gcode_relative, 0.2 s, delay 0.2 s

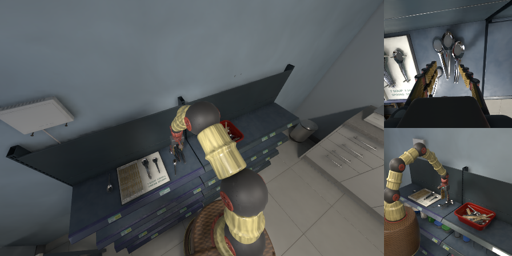R 605 179 85, 2 6 -100, 22 -97 -6, 62. Base. Camera 57 177 957, 65 -13 -75, -20 -98 0

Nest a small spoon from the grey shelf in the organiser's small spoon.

G91 G1 X0.3 Y0.0 Z-0.4
